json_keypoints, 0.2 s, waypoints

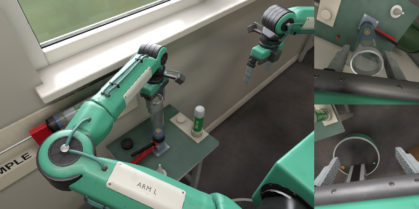R 431 -211 341, 0 1 -100, 0 -100 -1, 110. L 568 167 293, 0 -1 -100, -40 91 -1, 67. Base. Camera 98 443 844, 60 -36 -71, -55 -83 -5
{"right": {"points": [431.0, -211.7, 461.0, 431.2, -145.9, 341.5, 431.2, -275.9, 340.6]}, "left": {"points": [568.1, 168.1, 412.5, 550.8, 206.7, 292.2, 585.8, 127.6, 292.9]}, "base": [0.0, 0.0, 0.000]}

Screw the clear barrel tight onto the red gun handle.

{"right": {"points": [431.1, -211.7, 461.1, 431.4, -145.9, 341.5, 431.3, -275.9, 340.6]}, "left": {"points": [567.8, 167.9, 413.1, 533.6, 193.2, 292.9, 603.0, 141.5, 293.4]}, "base": [0.1, -0.1, 0.000]}
